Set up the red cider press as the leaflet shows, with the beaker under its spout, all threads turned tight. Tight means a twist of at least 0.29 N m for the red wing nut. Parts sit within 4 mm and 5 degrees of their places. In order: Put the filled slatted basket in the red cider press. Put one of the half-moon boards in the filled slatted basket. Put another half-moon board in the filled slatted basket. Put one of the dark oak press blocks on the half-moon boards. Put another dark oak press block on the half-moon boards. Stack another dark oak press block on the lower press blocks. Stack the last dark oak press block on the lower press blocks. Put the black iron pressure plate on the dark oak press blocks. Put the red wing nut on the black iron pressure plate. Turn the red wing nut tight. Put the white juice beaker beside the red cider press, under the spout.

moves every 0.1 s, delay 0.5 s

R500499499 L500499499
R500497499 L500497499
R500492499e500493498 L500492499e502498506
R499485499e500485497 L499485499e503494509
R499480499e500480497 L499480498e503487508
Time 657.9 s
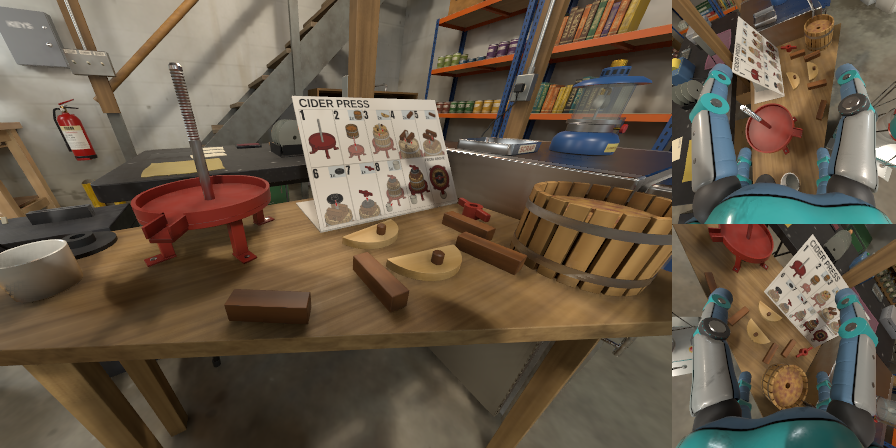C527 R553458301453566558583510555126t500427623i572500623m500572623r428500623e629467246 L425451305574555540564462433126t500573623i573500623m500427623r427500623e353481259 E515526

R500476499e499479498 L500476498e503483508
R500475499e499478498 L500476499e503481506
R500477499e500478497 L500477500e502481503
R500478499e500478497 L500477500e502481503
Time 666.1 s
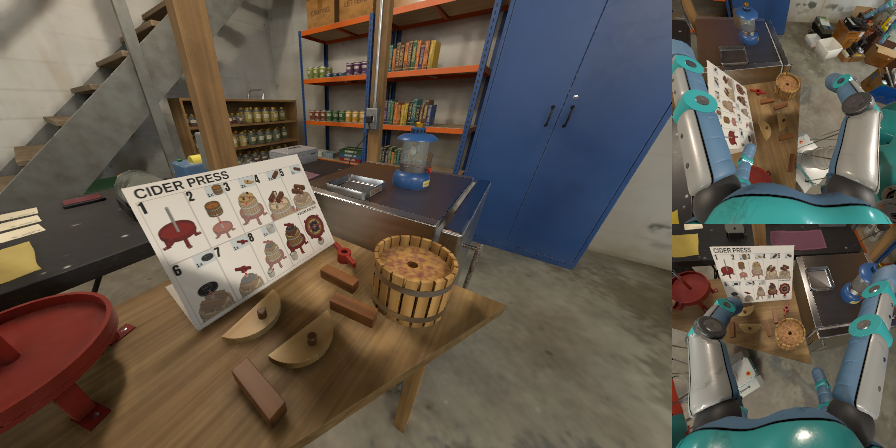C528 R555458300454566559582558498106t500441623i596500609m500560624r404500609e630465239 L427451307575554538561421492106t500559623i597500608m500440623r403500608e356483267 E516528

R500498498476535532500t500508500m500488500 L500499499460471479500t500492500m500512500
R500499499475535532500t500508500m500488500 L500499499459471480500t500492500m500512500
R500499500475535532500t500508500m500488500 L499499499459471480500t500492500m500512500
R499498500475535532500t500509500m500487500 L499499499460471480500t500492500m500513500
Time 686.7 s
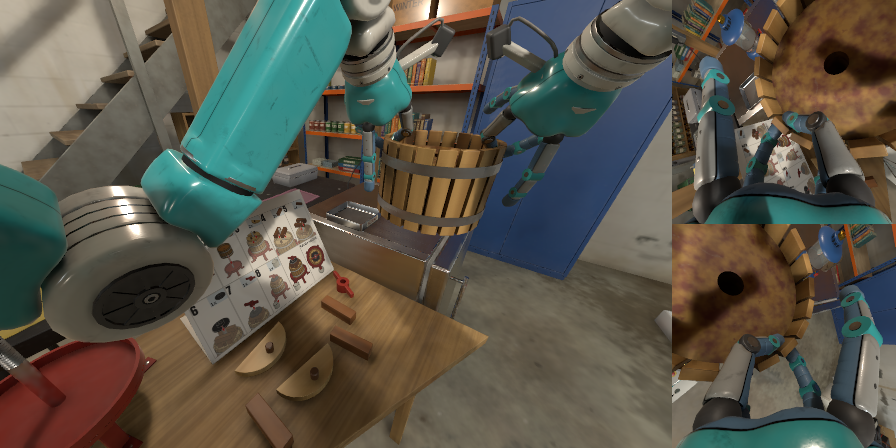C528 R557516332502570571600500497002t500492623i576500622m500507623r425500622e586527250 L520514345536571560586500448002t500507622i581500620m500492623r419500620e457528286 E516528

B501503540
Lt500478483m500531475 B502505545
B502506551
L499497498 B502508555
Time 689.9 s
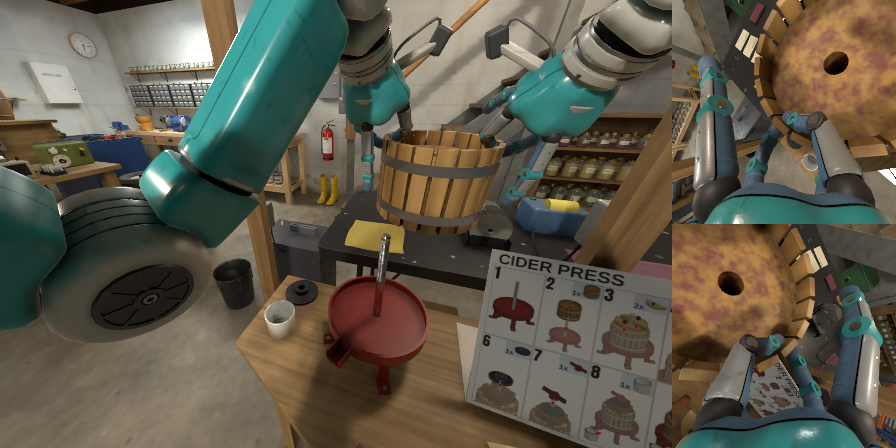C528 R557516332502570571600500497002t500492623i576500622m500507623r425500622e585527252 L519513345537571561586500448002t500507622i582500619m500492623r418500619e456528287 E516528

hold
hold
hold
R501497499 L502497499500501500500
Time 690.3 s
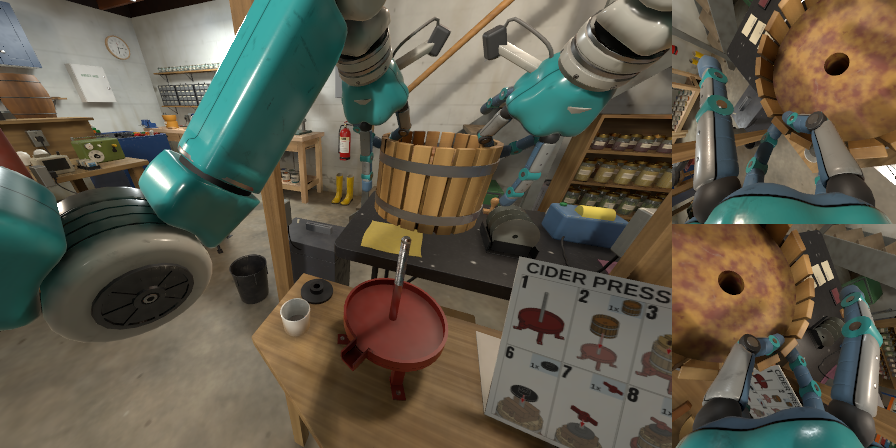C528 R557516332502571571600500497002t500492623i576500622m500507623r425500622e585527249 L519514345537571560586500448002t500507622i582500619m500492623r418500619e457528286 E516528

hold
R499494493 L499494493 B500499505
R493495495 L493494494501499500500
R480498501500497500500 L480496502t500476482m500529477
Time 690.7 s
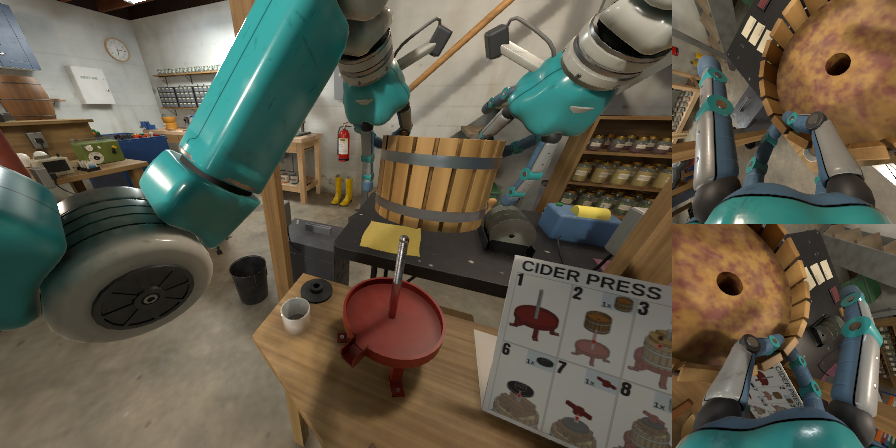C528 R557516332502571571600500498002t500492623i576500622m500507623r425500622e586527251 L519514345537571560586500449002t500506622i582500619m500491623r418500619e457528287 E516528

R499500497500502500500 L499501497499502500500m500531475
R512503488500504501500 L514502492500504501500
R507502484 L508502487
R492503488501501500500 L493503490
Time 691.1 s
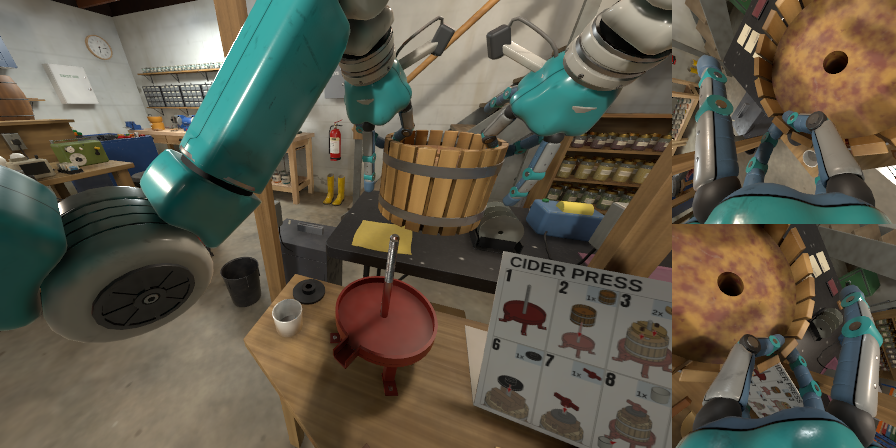C528 R556515332501570571600500498002t500492622i576500622m500507623r425500622e583527252 L519514345536571561586501448002t500507623i583500619m500492623r418500619e454528287 E516528

R489506496500500500500 L490505497
R497506500 L497505500
R501503499 L501502498
R499500497 L499499497
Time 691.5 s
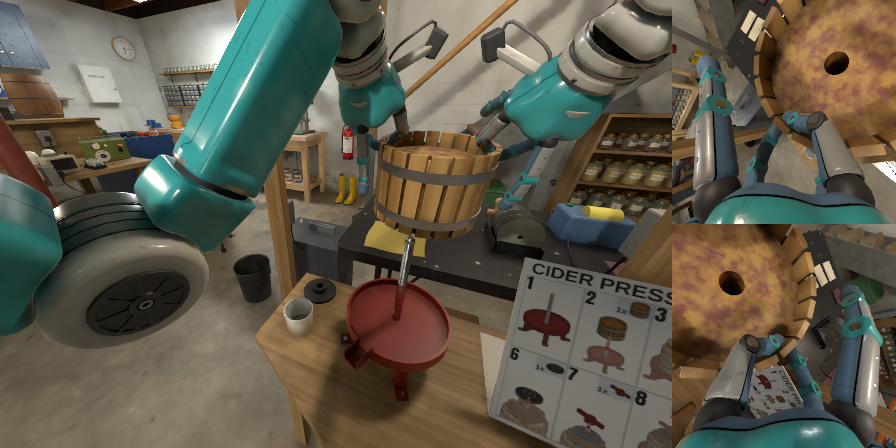C528 R556518330503570571600501495002t500492623i576500622m500507622r425500622e583529248 L519515343537571559584501446002t500507623i583500619m500492623r417500619e454530285 E516528

hold
hold
L500496497
hold
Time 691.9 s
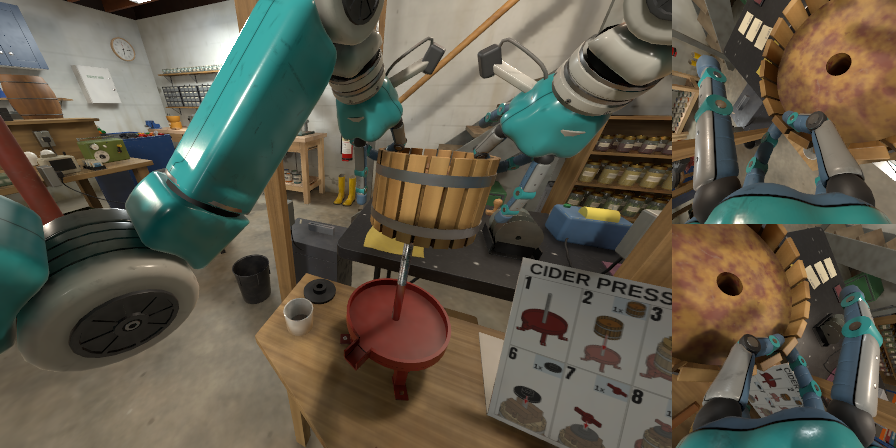C528 R555522329504571571600501494002t500492623i576500622m500507622r425500622e583531247 L517519343538571559584501446002t500507622i583500619m500492623r417500619e453532283 E516528

hold
hold
Rt500523483m500470475
hold
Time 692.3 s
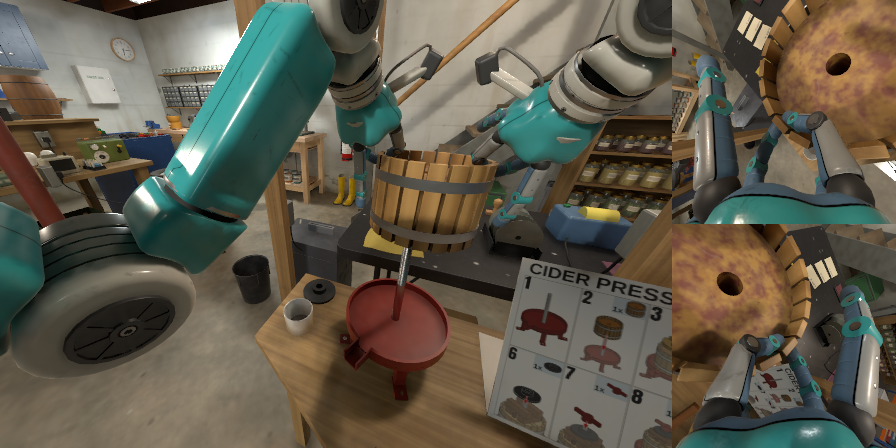C528 R555522329504571571600501494002t500492623i576500622m500507622r425500622e584531247 L517519343538571560584501446002t500507622i583500619m500492623r417500619e454532283 E516528

hold
hold
hold
hold
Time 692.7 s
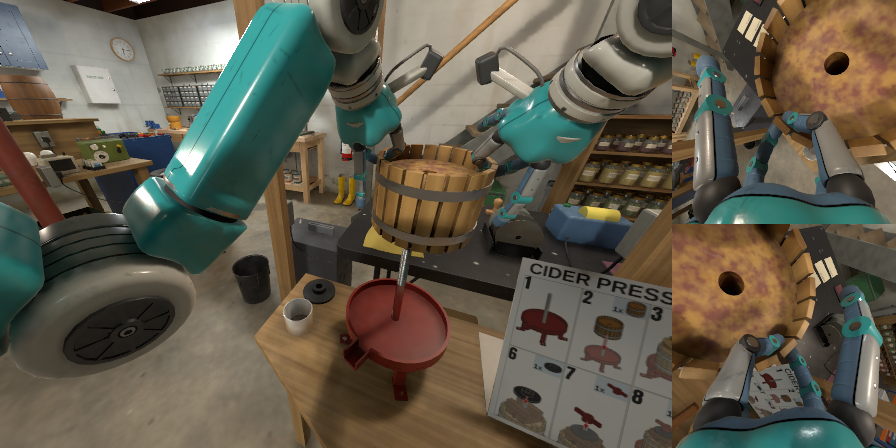C528 R555522329504571571600500494002t500492623i576500622m500507622r425500622e584531246 L517520343538571560584500446002t500507622i583500619m500492623r417500619e454532283 E516528

hold
hold
L500496498
hold
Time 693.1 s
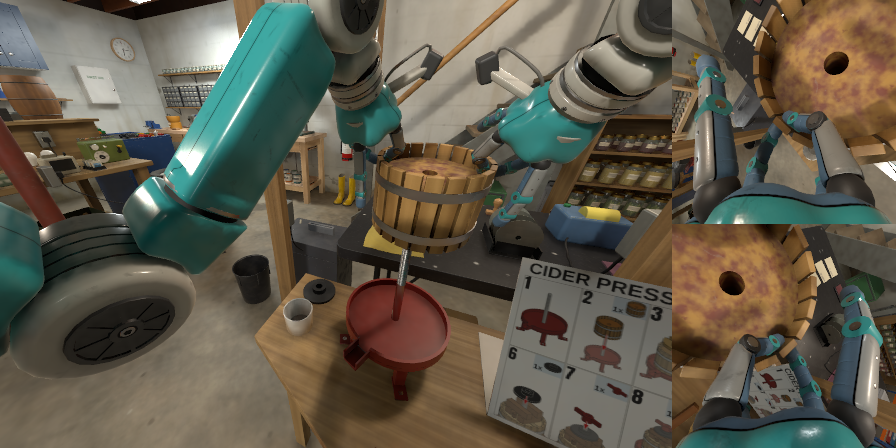C528 R555522329504571571600501494002t500492623i576500622m500507622r425500622e583531246 L517520343538571559584500446002t500507622i583500619m500492623r417500619e454532283 E516528

hold
hold
hold
hold
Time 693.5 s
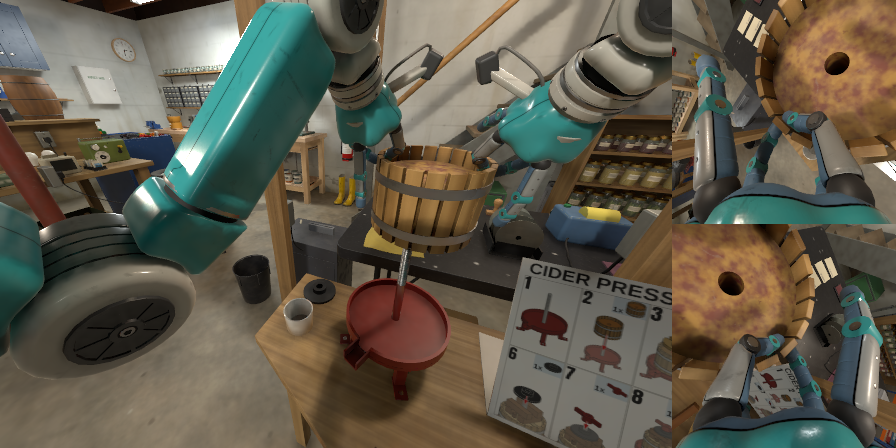C528 R555522329504571571600501494002t500492623i576500622m500507622r425500622e584531247 L517520343538571559584500446002t500507622i583500619m500492623r417500619e454532283 E516528

R499498497 L499498498
R497500497 L498499497
R496502498 L496502497
R495504498 L495505498
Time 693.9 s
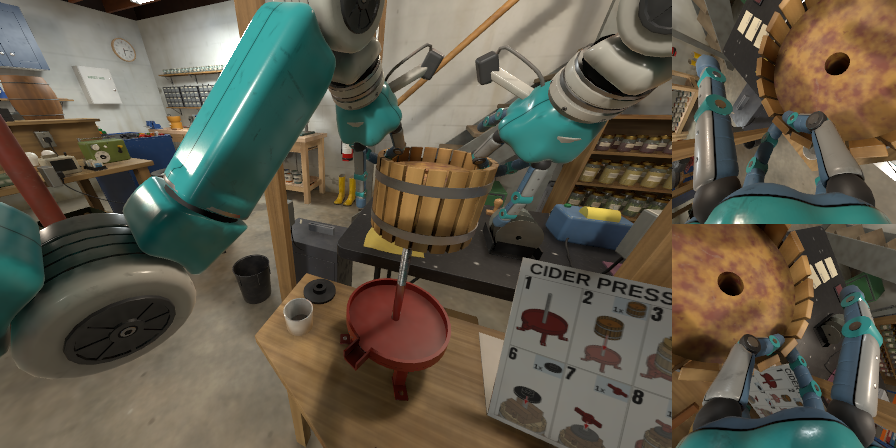C528 R555522329504570571600501494002t500492623i576500622m500507622r425500622e584531247 L517519343538571560584500446002t500507622i583500619m500492623r417500619e454532283 E516528

R494507498 L495507499
R495508498 L495507498
R496507498 L496507497
R497505498 L497505497
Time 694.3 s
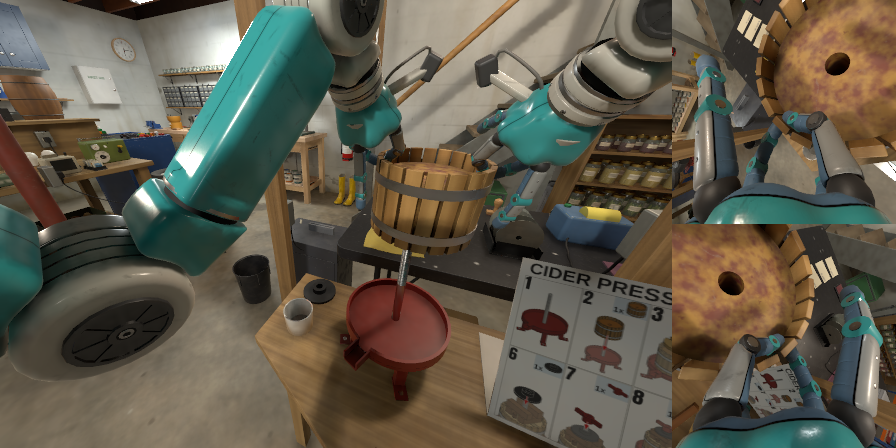C528 R554524329504571571600501494002t500492623i576500622m500507622r425500622e583532246 L517521343538571560584501446002t500507622i583500619m500492623r417500619e453533282 E516528

R498504498e503502497 L498504498
R499502498 L499502498
R500500497 L500500497
R499498497 L500498497
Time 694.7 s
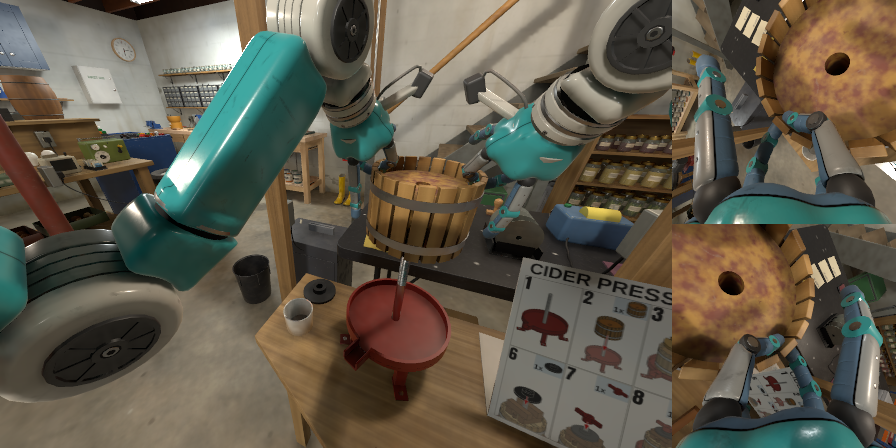C528 R552528329504570571600501494002t500492623i576500622m500507622r425500622e582534244 L515526343538571560584501446002t500507622i583500619m500492623r417500619e450536280 E516528

R499497497
hold
hold
hold
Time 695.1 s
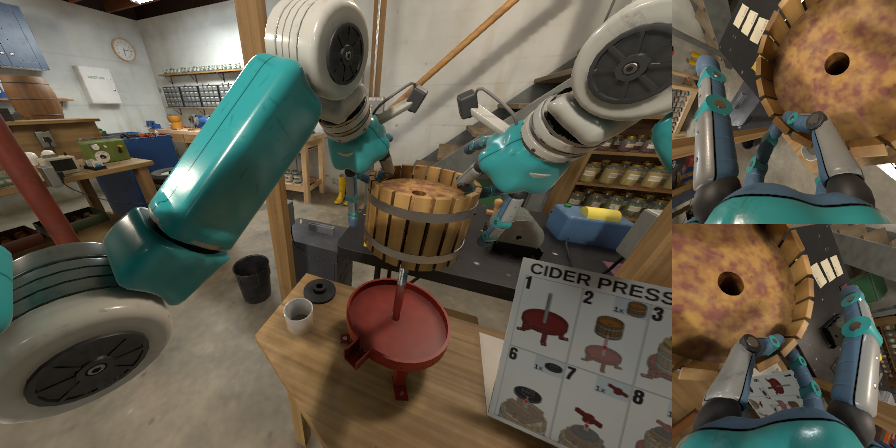C528 R552531329503571571600501494002t500492623i576500622m500507622r425500622e583535243 L515529343538571560584501446002t500507622i583500619m500492623r417500619e449537279 E516528

R499498497 L499498497
R499501497 L499502497
R499507498 L499507497
R499512498 L499511498e492505496
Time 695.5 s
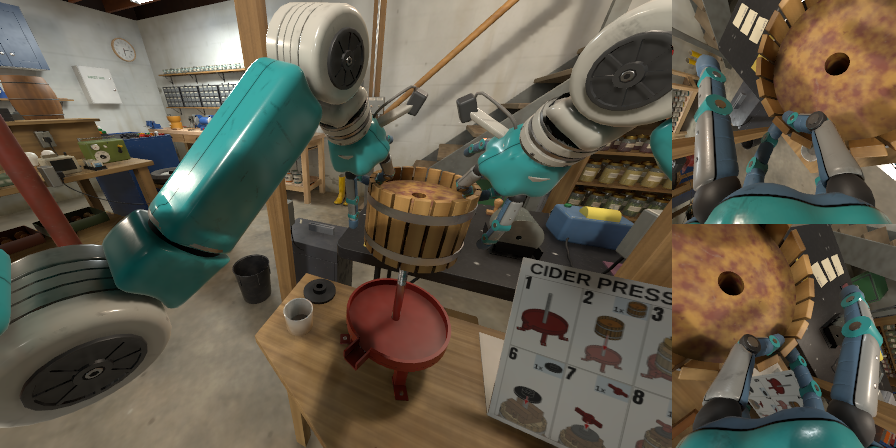C528 R552532329503571571600501494002t500492623i576500622m500507622r425500622e583535242 L515529343538571560584501446002t500507622i583500619m500492623r417500619e449537279 E516528

R499517497 L499517498500501500500
R499521498 L499522497
R499526498 L499525497
R499528498e501508486 L499527497
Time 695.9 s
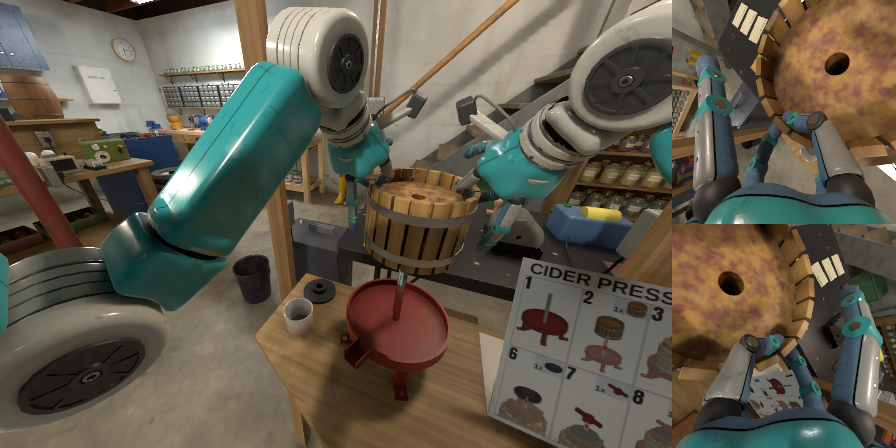C528 R552533329503570571600501494002t500492623i576500622m500507622r425500622e583536241 L515531343538571560584501446002t500507622i583500619m500492623r417500619e449538278 E516528

R499530497e501508486 L499530497
R500532498e500508486 L500532498
R499534498e498508487 L500533498
R499534498e497507488 L499533498500500499500
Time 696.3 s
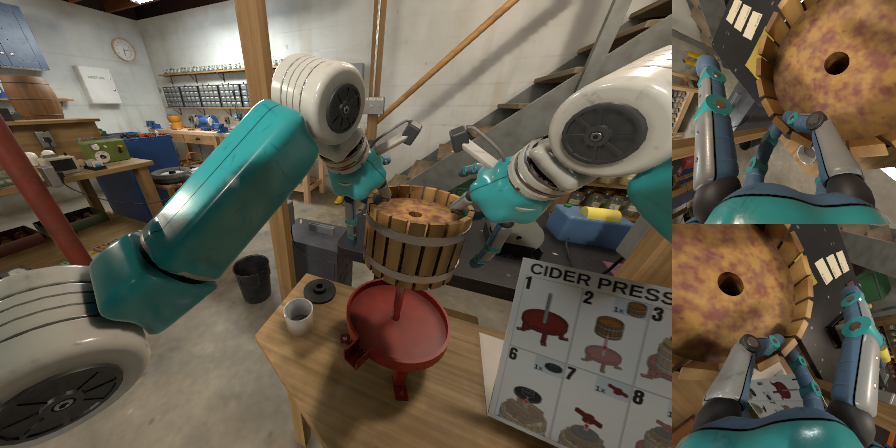C528 R552543330504571571600501494002t500492623i576500622m500507622r425500622e582540236 L514541343538571559584501446002t500507622i583500619m500492623r417500619e445542274 E516528

R499531498e497505490 L499532498
R499528498e497504492 L499528498t500477482m500530476
R500523498e497504494 L499523498
R499519497e497503495 L499519498
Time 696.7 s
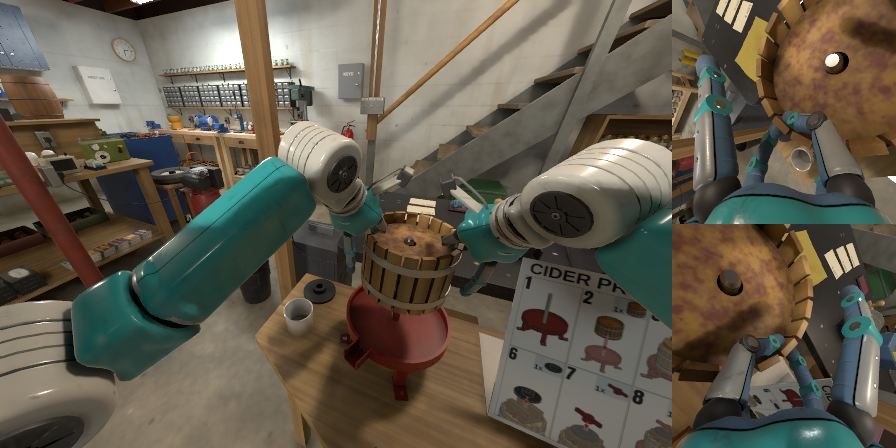C528 R552559330503571571600501495002t500492623i576500622m500507622r425500622e582543230 L514556343538571559584501446002t500507622i583500619m500492623r417500619e442545268 E516528

R500513498e498502497 L500513498
R500509498e498501498 L499509498
R499506498e499501499 L499505498
R499503498e499500499 L499502498
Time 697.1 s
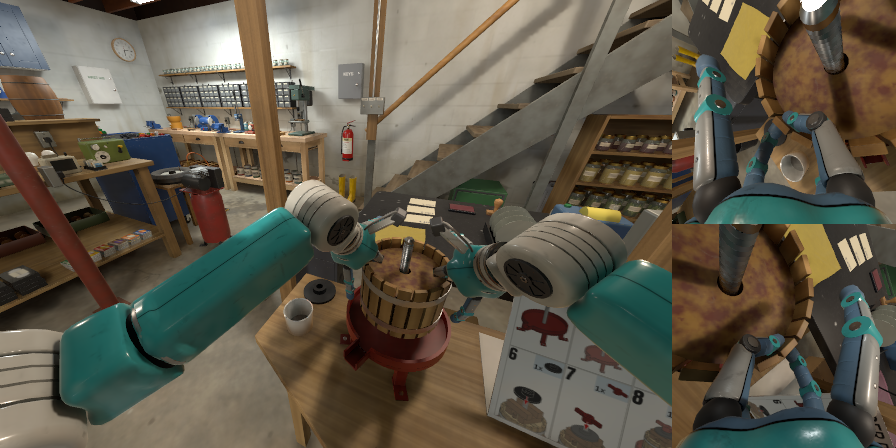C528 R552575330503571571600501495002t500492623i576500622m500507622r425500622e580545226 L514573343538571559584500446002t500507622i583500619m500492623r417500619e440547265 E516528

R500501497e500500499 L499500497
R501502497e500501499 L500499497
R501502497e500501499
Re500501499
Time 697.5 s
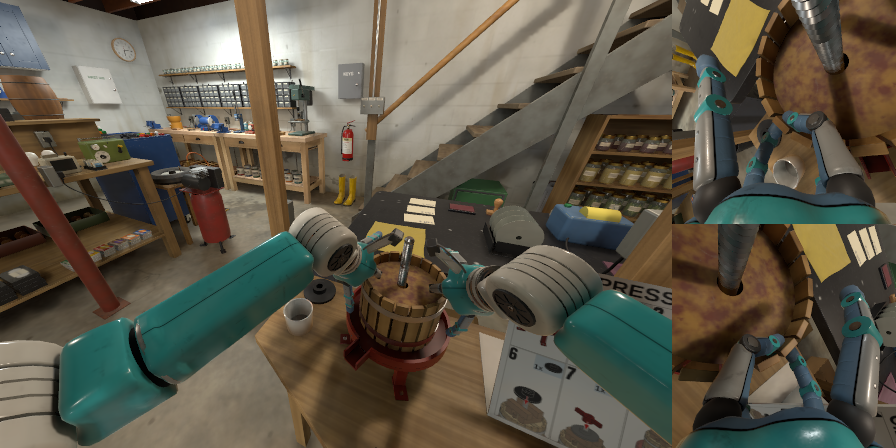C528 R552581330503570571600501495002t500492623i576500622m500507622r425500622e579546226 L514579343538571559584500446002t500507622i583500619m500492623r417500619e440548264 E516528

hold
hold
R501503498t500518488m500477483 L502501499t500482488i501500499m500524483r499500499
Rt500507496m500491495 Lt500494496m500509495
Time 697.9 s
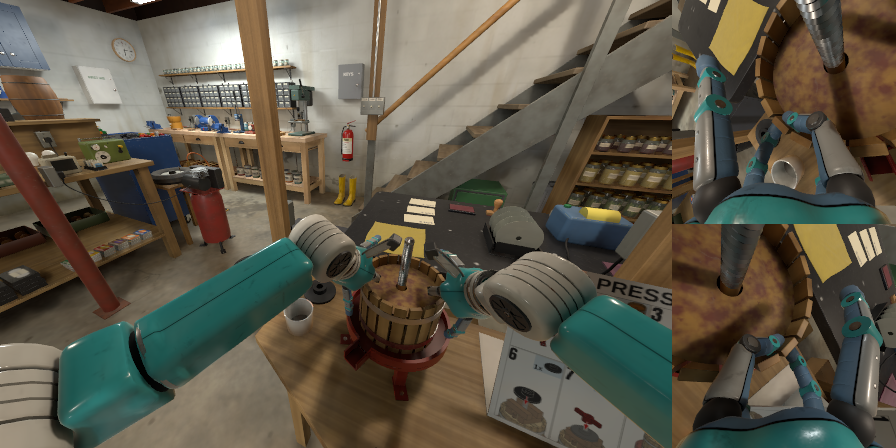C528 R552582330503570572600501495001t500492623i576500622m500507622r425500622e579546226 L514580343538571559584500446002t500507622i583500619m500492623r417500619e440548264 E516528

Rt500499500m500501500 L501500498t500501500i501500500m500499500r499500500
Rt500498500m500502500 Lt500503500m500499500
Rt500497500m500503500 Lt500504500m500498499
Rt500496500m500503500 Lt500505500m500498499
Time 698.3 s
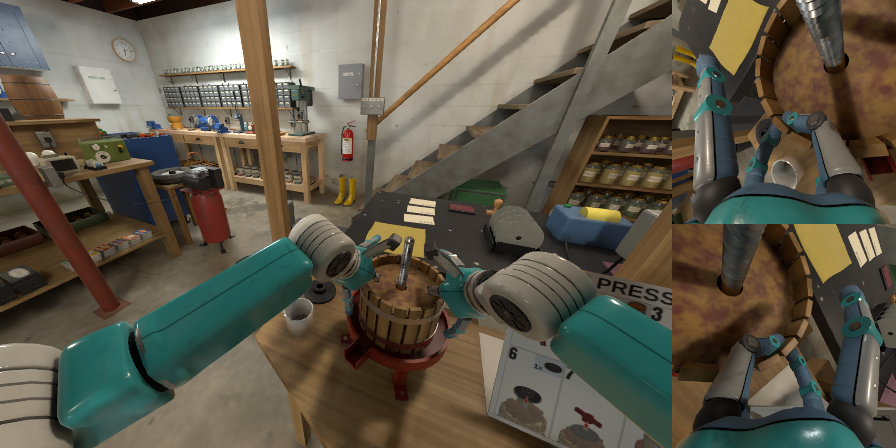C528 R552582330503570572600501495001t500492623i576500622m500507622r425500622e579546226 L514580343538571560584500446002t500507622i583500619m500492623r417500619e440548264 E516528

R502503498t500488501i510500495m500511500r490500495 Lt500510501i507500495m500491499r493500495
Rt500486501i514500492r488500494 Lt500509501i509500494m500491499r491500494
Rt500486501i514500492r488500493 Li510500492r490500492
Rt500488501i511500492r489500492 Lt500503500i508500494m500497500r492500494
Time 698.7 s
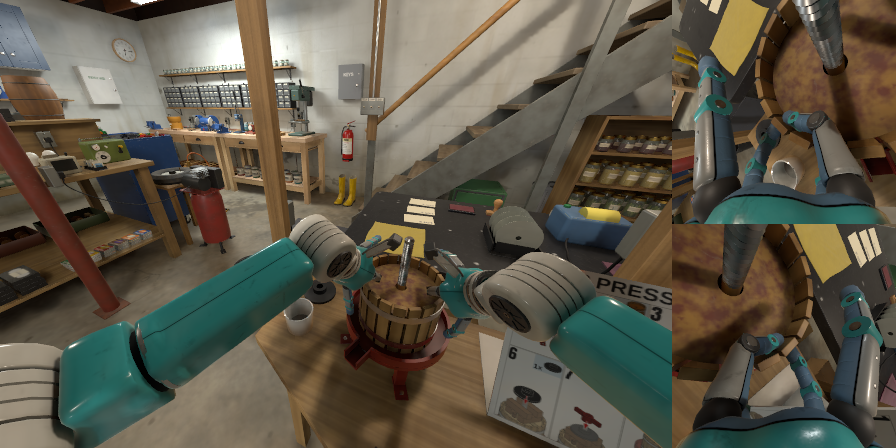C528 R551582330503570572600501495006t500490623i576500622m500509623r425500622e579546226 L515580343538570560584500446007t500508622i582500619m500488624r418500619e440548264 E516528

Rt500491502i508500494r491500493 Lm500500501
Rt500493502r492500494 Li503500497r497500497
hold
Rt500496502i503500498 Li501500499r499500499
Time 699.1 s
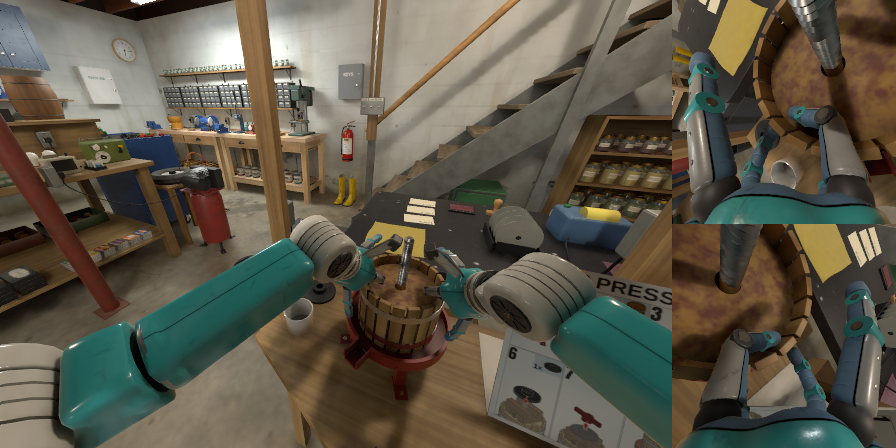C528 R552582330503570572600501495022t500482622i586500617m500518623r416500617e579546226 L515580343538571559584500446024t500518623i589500615m500481623r411500615e440548264 E516528

Rt500497503
hold
Rt500497503
Rt500497502i502500498 L500499501
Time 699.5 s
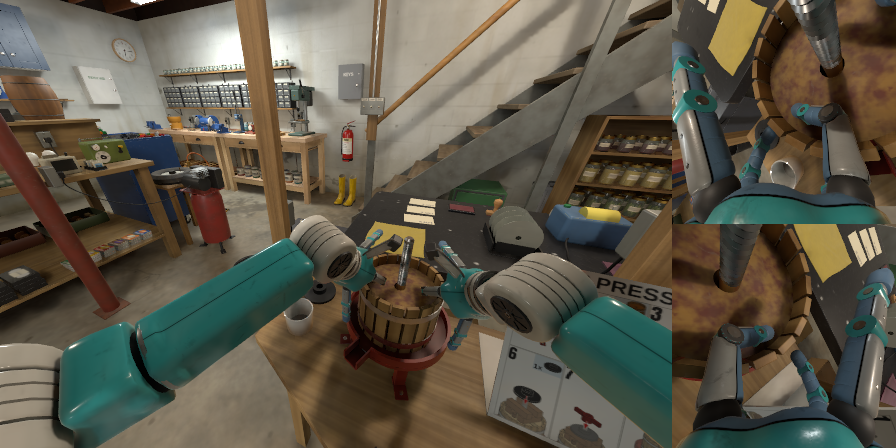C528 R552582330503570572600501495031t500476622i595500610m500520623r404500609e579546226 L515580343538571559584500446027t500520623i595500610m500479623r405500610e440548264 E516528

Rt500498502
L500499501
hold
Rt500498501
hold
R501498499 L500494500
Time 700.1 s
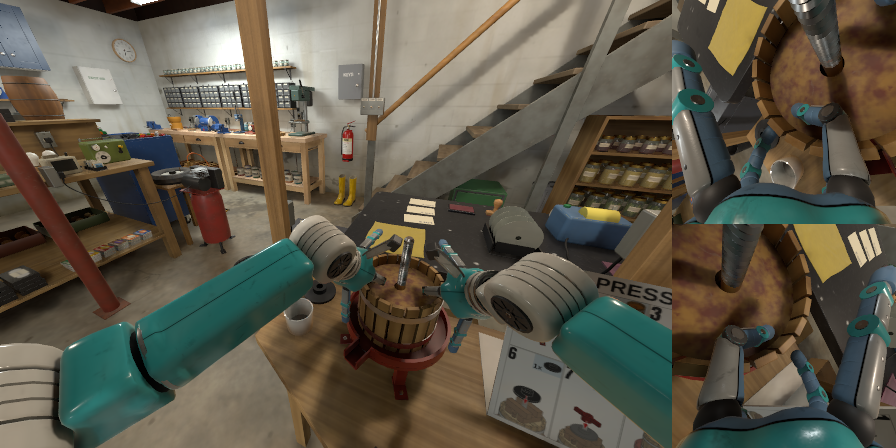C528 R552582330503570572600501495030t500477624i595500610m500520623r404500609e579546226 L515580343538571559584500446027t500520623i596500609m500479623r404500609e440548264 E516528

R501489499 L500485500
R500475500t500501499 L500473499
R499464500t500503499e506495508 L500463498e501497507
R499458499e507493510 L500459499e502495510
R499457500t500502499e505493511 L500458500e504494511
R500461500e503493512 L500460500e505494511
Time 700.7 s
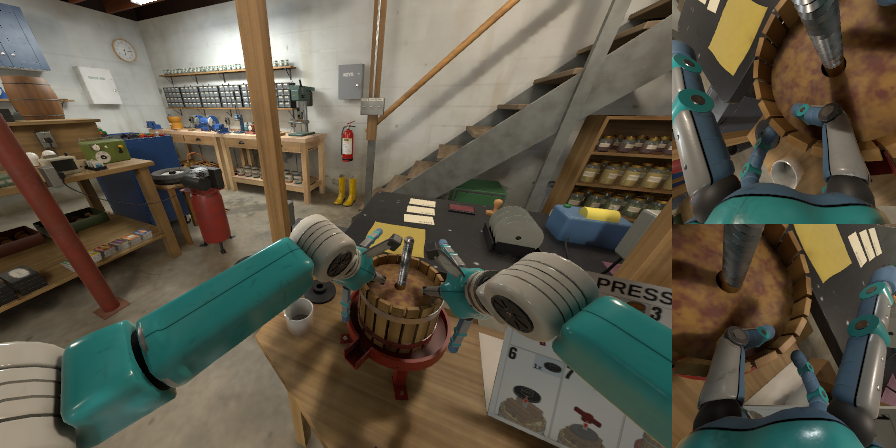C528 R552581330503570571600501495031t500476625i595500610m500520623r404500609e579546226 L515579344538571559584500446027t500520623i596500609m500479623r404500609e440548264 E516528

R500466500 L500465499e506494510
R500473500 L500473499e505495508
R499481499 L500481499
R499488499 L500488499
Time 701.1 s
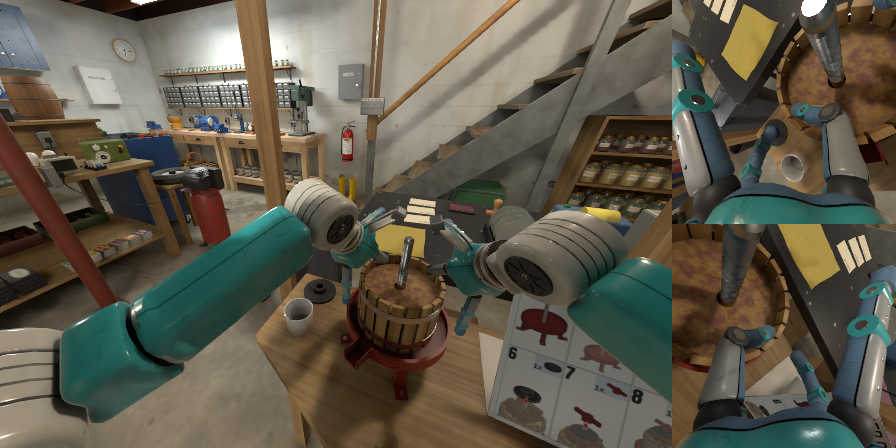C528 R552565330503570571600501495028t500478624i595500610m500520623r404500609e582544230 L515563344538571559584500446027t500520623i596500609m500479623r404500609e441546268 E516528

hold
hold
hold
hold
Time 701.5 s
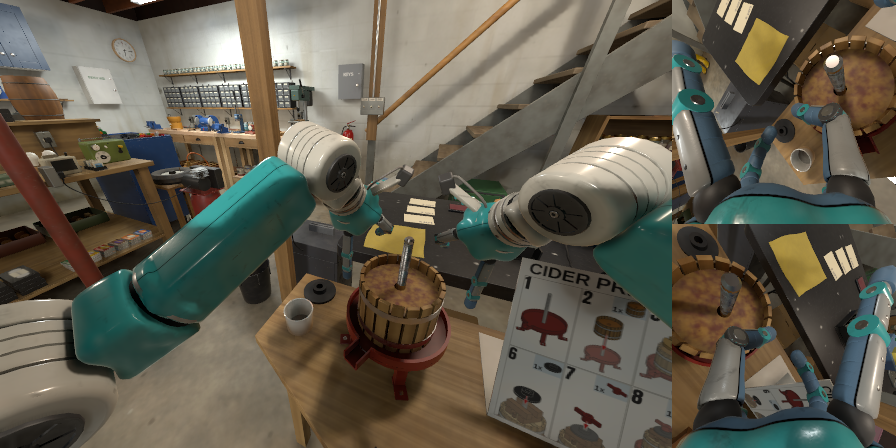C528 R552552330503570571600501495027t500479623i595500610m500520623r404500609e582541234 L515550343538571559584500446027t500520623i596500609m500479623r404500609e443544272 E516528

hold
R500499500
R500500500
hold
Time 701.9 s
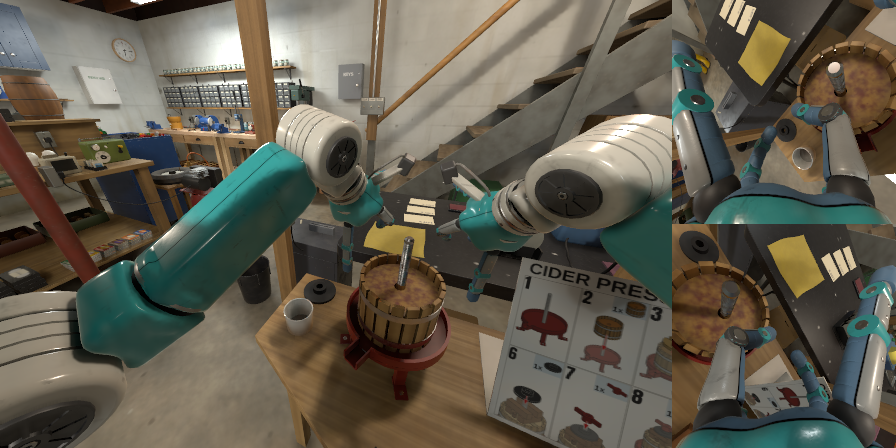C528 R551550330503570571600501495027t500479623i595500610m500520623r404500609e582541235 L515548343538571559584500446027t500520623i596500609m500479623r404500609e444543272 E516528

hold
hold
Rt500498501i501500499m500503501r501500501
Rt500485504i495500503m500515504r507500505
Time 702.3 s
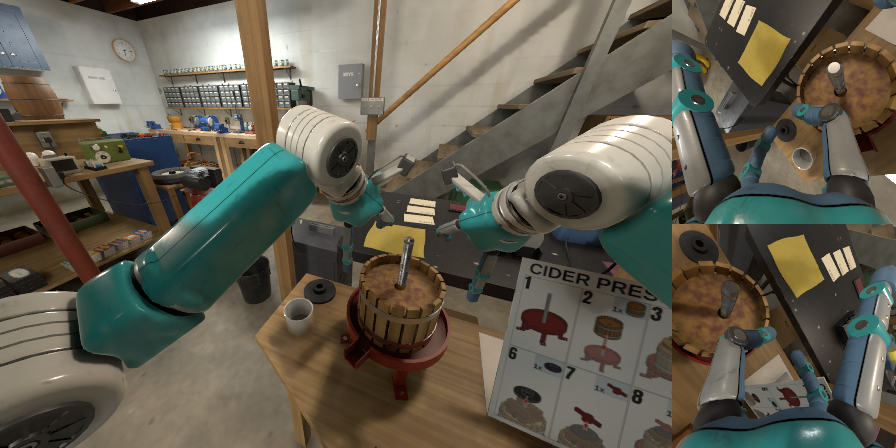C528 R552551330503570571600501495027t500479623i595500610m500520623r404500609e582541235 L515548343538571559584500446027t500520623i596500609m500479623r404500609e444543272 E516528

Rt500470505i487500509m500534505r515500511
Rt500456500i481500511m500543500r520500512
Rt500464497i484500508m500539496r517500510
Ri491500504
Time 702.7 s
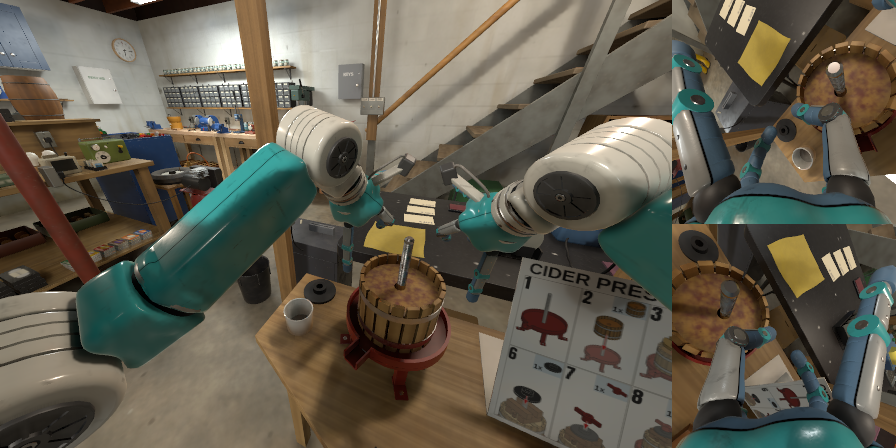C528 R552551330503570571600501495028t500479623i595500610m500521623r404500609e582541234 L515548343538571559584500446027t500520623i596500609m500479623r404500609e444543272 E516528

Rt500489497i498500500
Ri502500498
Ri503500497r501500500
Rt500500499i504500497 E492501
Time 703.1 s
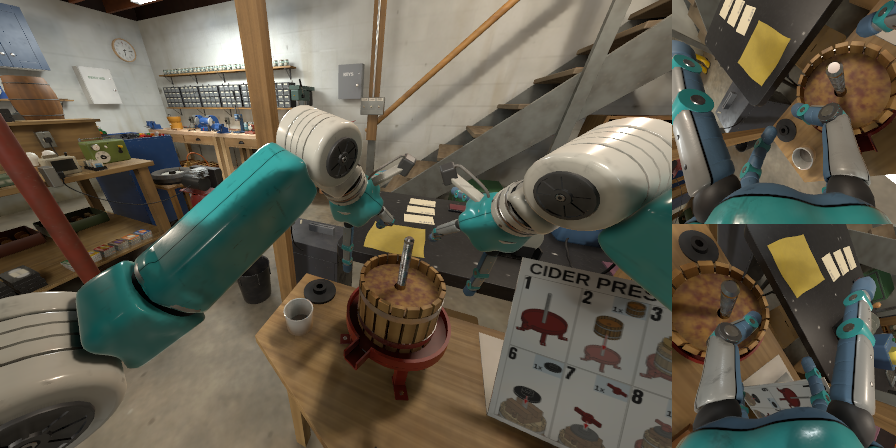C528 R552551330503570571600501495110t500437626i575500623m500561627r422500621e582541234 L515548343538571559584500446027t500520623i596500609m500479623r404500609e444543272 E516528

Rt500501500 E470502
E438503
E405503
E381504
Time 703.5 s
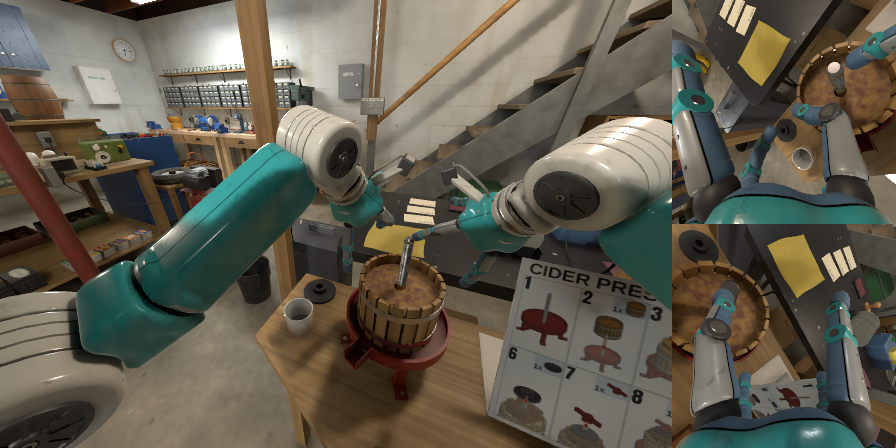C528 R552551330503570571600501495126t500427623i569500626m500572623r427500623e582541234 L515548343538571559584500446027t500520623i596500609m500479623r404500609e444543272 E516528

E370505
E374505
E393504
E424503
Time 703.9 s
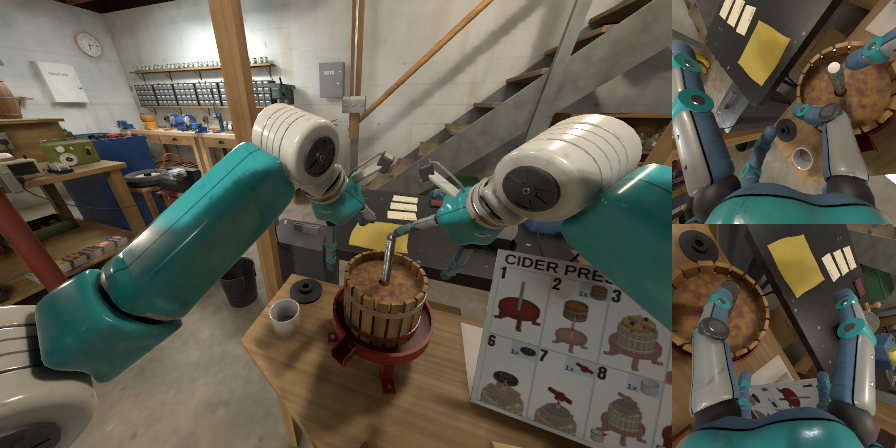C529 R528551339488570570599501517126t500427623i572500623m500572623r427500623e579541253 L489548344525571566594500465027t500520623i596500609m500479623r404500609e435543259 E504529

hold
hold
hold
hold
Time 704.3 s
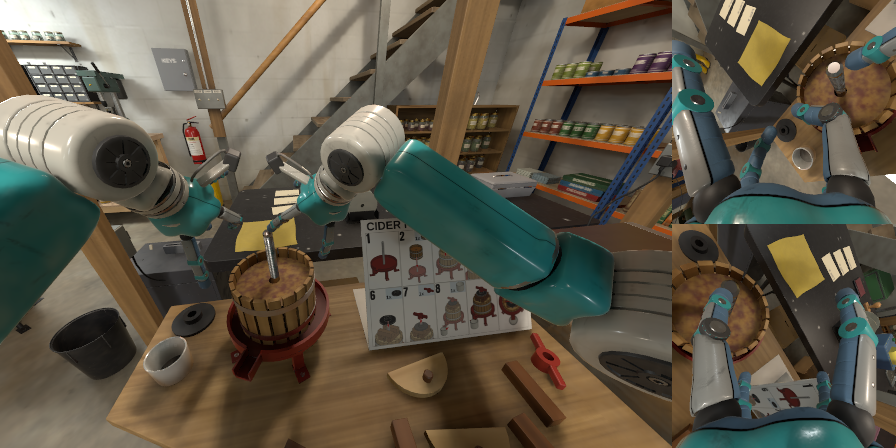C530 R472550340456570556579501561126t500427623i573500623m500572623r427500623e557540287 L435548326491571570599500513027t500520623i596500609m500479623r404500609e427543226 E476530

hold
hold
hold
R504500498502497499500t500507500i492500500m500493500r508500500 L494496493501498499500
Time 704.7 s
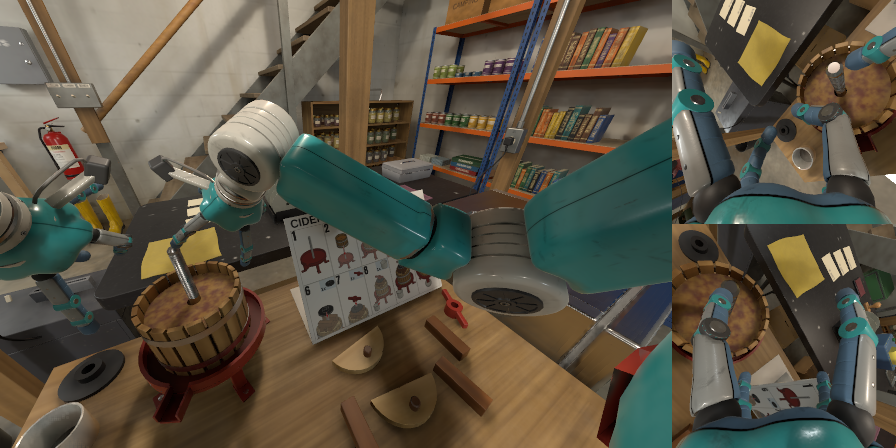C530 R450550333446570546566501575126t500427623i573500623m500572623r427500623e544540298 L417547312477571567595500533027t500520623i596500609m500479623r404500609e429542212 E464530

R507502497503493498500t500512500i488500500m500488500r512500500 L487493485503497497500
R511505495504489497500t500511500i489500500m500489500r511500500 L480490476504495494500
R513507494505486497500t500509499i490500499m500490499r510500499 L473488469505493492500
R515508494506484497500t500506500i489500500m500489500r511500500 L469486465506492491500e492507475
